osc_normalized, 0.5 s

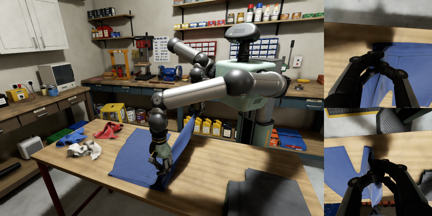R 352 -6 1047, 0 0 -100, -73 69 0, 0, tips 0 1 140, 23 -3 141, 0 17 148, -23 2 144. L 668 248 941, 0 -1 -100, 72 -70 0, 0, tips 0 -1 140, 23 4 140, 0 -16 148, -23 0 143. Base. Camera 830 807 1463, -29 -88 -37, -94 33 -5

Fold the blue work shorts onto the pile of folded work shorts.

[0.040, -0.003, 0.083, 0.012, -0.002, 0.000, 1.00, 0.000, 0.000, 0.000, 0.000, 0.000, 0.000, 0.000, 0.000, 0.000, 0.000, 0.000, 0.000, 0.002, -0.015, 0.115, 0.000, 0.000, 0.000, 1.00, 0.000, 0.000, 0.000, 0.000, 0.000, 0.000, 0.000, 0.000, 0.000, 0.000, 0.000, 0.000, 0.000, 0.000, 0.000]
